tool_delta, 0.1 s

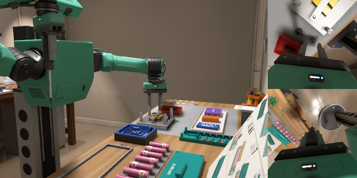R -259 4 710, -1 100 0, -71 -1 70, 29. L 102 261 1110, 0 100 0, -100 0 -8, 38. Base. Camera 309, 0 15 99, 100 1 0

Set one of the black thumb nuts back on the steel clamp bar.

R500500500500500500471 L500500519 B500500500
